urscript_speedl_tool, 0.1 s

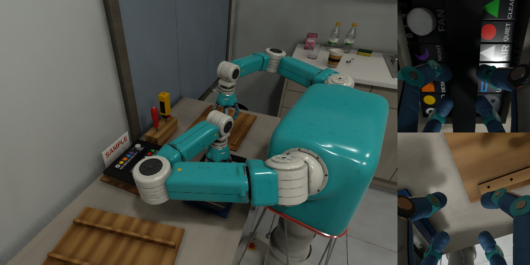R 115 588 920, 0 100 1, 100 0 -4, 50, tips 0 -32 123, 32 0 123, 0 32 123, -32 0 123. L 66 658 664, 0 100 0, 94 0 35, 36, tips 0 25 122, 24 0 123, 0 -24 122, -25 0 122. Base. Camera 757, 0 59 81, 100 0 0

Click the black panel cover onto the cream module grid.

speedl(in_tool([0.000, 0.000, 0.000, 0.00, 0.00, 0.00]), a=5) # right
rq_move(154) # right
set_thumb([0.000, 0.000, 0.000]) # right
set_index([0.000, 0.000, 0.000]) # right
set_middle([0.000, 0.000, 0.000]) # right
set_ring([0.000, 0.000, 0.000]) # right
speedl(in_tool([0.008, 0.004, 0.019, 0.00, 0.00, 0.00]), a=5) # left
rq_move(212) # left
set_thumb([0.000, 0.000, 0.000]) # left
set_index([0.000, 0.000, 0.000]) # left
set_middle([0.000, 0.000, 0.000]) # left
set_ring([0.000, 0.000, 0.000]) # left
set_base([0.000, 0.000, 0.00])
